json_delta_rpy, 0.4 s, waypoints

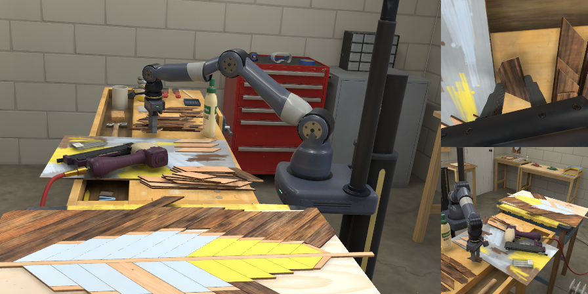R 638 -290 914, -1 0 -100, 31 -95 0, 38. Base. Camera 530 1527 1481, -9 -94 -33, -100 7 7

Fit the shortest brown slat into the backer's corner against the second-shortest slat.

{"arm": {"position": {"x": -36.6, "y": 63.6, "z": 74.2}, "rotation": {"roll": -0.8, "pitch": -0.3, "yaw": 3.4}, "grip": 0.27}, "base": {"forward": -0.1, "left": -0.1, "turn_left": 0.0}}
